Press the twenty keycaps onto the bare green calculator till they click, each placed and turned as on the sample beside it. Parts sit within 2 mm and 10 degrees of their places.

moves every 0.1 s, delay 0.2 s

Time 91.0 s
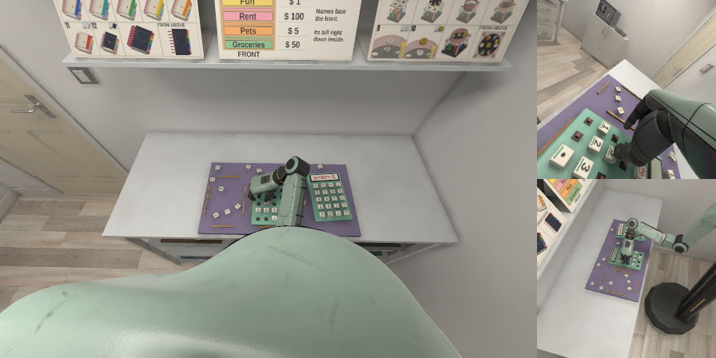C558 R489707353492600501401492507019t520529649i520583650m508552589r487548579e509660272

R466496487501518500500
R457498485501518500500
R452499483500518501500
R452500482501518501500
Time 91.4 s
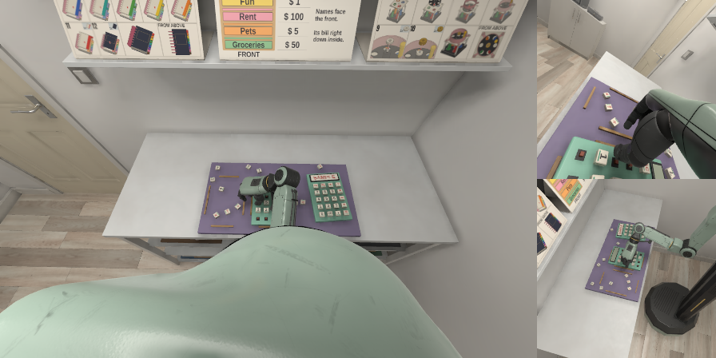C558 R477704349493600503406492533021t520528649i520584650m508552590r487548579e505663260

R454500482501517501500
R457502484501517501500
R461505486501518501500
R470512489501518501500
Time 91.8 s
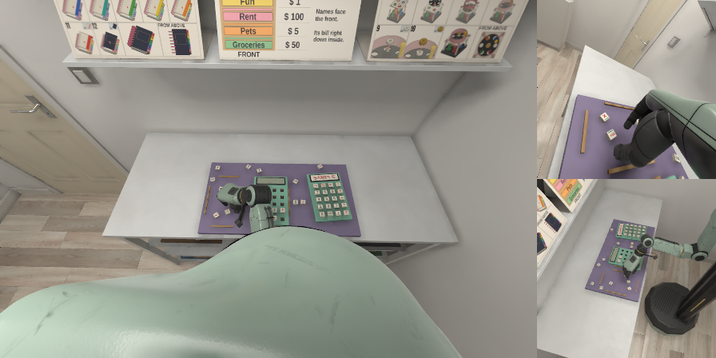C558 R457704342494600504418492557021t520528649i520584650m508552590r487548579e503664244

R481518493501517501500
R491515497501511501500
hold
hold
